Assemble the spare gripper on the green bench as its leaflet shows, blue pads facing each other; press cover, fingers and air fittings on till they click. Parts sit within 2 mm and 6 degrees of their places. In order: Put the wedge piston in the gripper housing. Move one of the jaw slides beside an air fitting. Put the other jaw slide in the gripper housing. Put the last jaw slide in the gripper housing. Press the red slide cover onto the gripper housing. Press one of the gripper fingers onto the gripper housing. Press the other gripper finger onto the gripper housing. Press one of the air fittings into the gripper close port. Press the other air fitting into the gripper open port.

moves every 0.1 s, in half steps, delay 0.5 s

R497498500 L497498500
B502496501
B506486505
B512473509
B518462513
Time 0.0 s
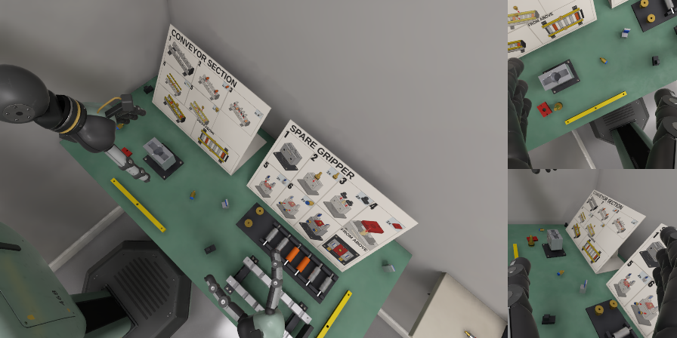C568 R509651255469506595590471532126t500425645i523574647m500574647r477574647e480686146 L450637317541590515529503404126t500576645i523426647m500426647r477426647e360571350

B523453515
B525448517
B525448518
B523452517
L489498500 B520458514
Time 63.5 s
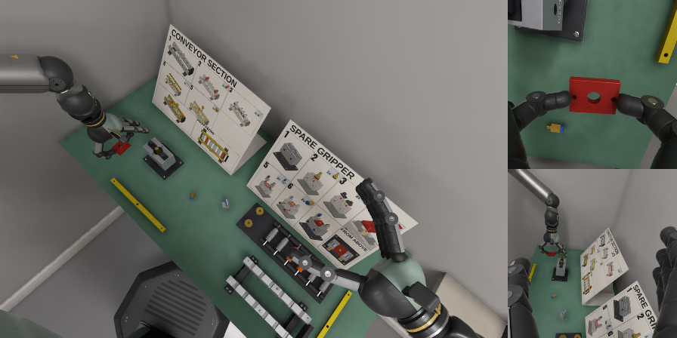C568 R539600270436507576572471563126t500425645i523574647m500574647r477574647e554635158 L415702350513599496439505421041t500531629i523412640m500473631r477412640e352593318

L551506491i500504502r500502501
L525510494497500500500
L507508496
hold
hold
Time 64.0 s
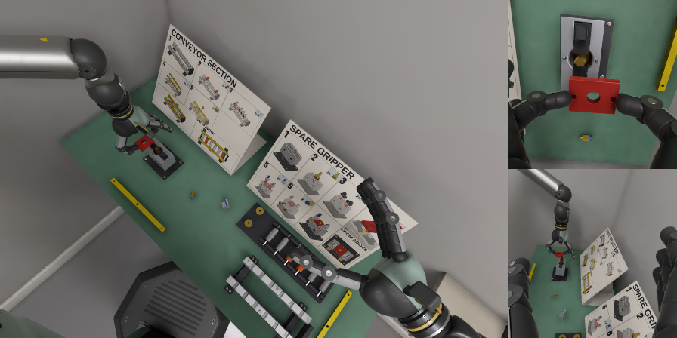C568 R540601271436507576572472563126t500425645i523574647m500574647r477574647e554635158 L438690347511599493433502425041t500531629i523419644m500473631r477419644e365590325

hold
hold
hold
hold
L496500499
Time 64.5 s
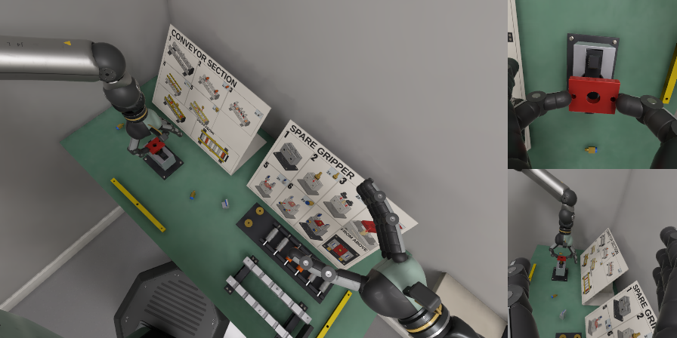C568 R540600270436507576572472563126t500425645i523574647m500574647r477574647e553635158 L444692346511599490433500426041t500531629i523422645m500473631r477421645e374590327

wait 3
L500502497507502504500
L503506497514502508500
L503508497
L500508497504500501500
L497510497
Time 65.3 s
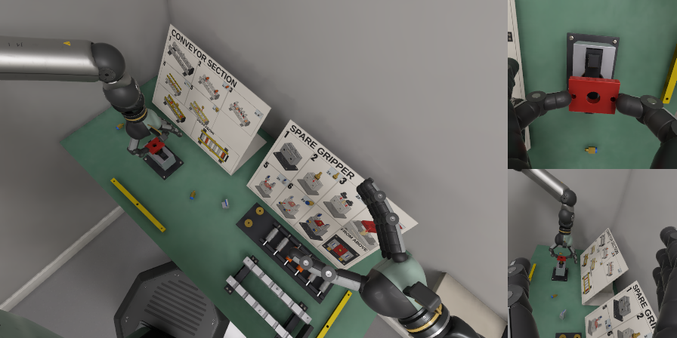C568 R540600270436507576572472563126t500425645i523574647m500574647r477574647e553635158 L443692346511599490433500426041t500531629i523422645m500473631r477421645e373591326

L496512499
L497512500
L497512500
L499510499
L499506496
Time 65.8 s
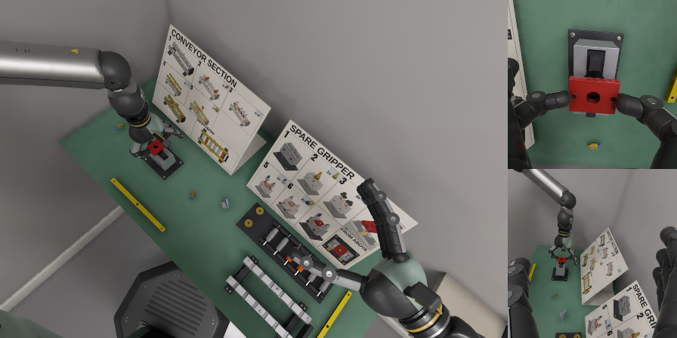C568 R540601270436506576572472563126t500425645i523574647m500574647r477574647e553635158 L444694346507600497432503426041t500531629i523422645m500473631r477421645e375591327

L499502499
hold
L499498499
hold
Lt500492497i500499499m500512496r500500499
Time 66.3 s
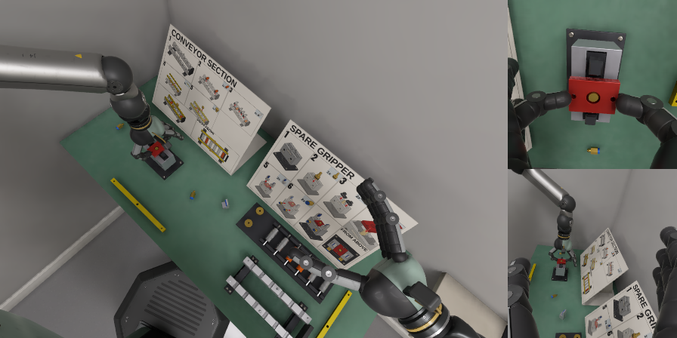C568 R540601270436506576572472563126t500425645i523574647m500574647r477574647e553635158 L444698346507600497433503426041t500531629i523422645m500473631r477421645e376593327

L499504499t500487495i500497498m500520491r500498499
L499510499t500483492i500498499m500526486r500499499
L497512497t500482492i500499500
L497514497i500501501m500527486r500502501
L497520497i500502501
L497524497499500501500
L497524497
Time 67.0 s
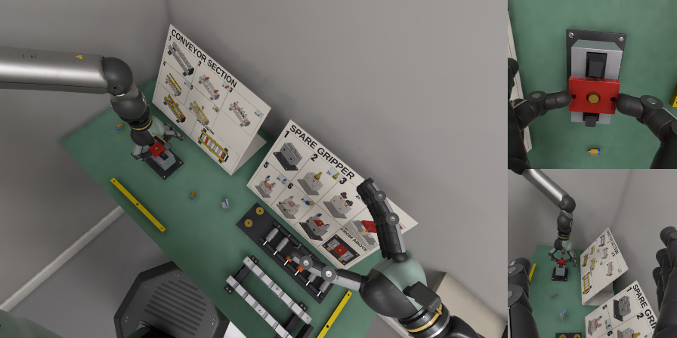C568 R540600270436506576572472563126t500425645i523574647m500574647r477574647e553635158 L444699346507600497432503426041t500531629i523421645m500473631r477421645e376594326

hold
L497514497
L496506496
L496500496
L496496496
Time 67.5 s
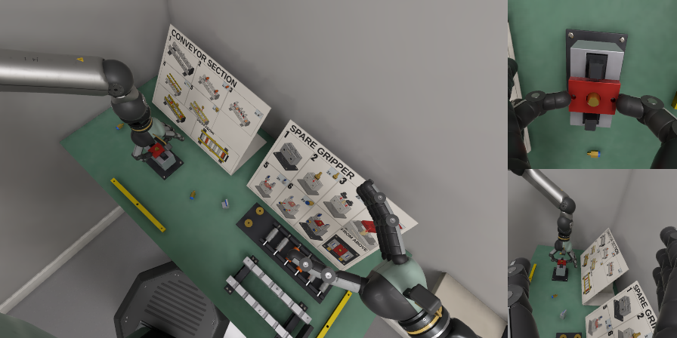C568 R540600270436506576572471563126t500425645i523574647m500574647r477574647e554634158 L444700346507600497433503426041t500531628i523421645m500473630r477421645e377595326

L499496496
L499496496i500501500m500528485r500501500
hold
hold
L499500499t500486494m500522489
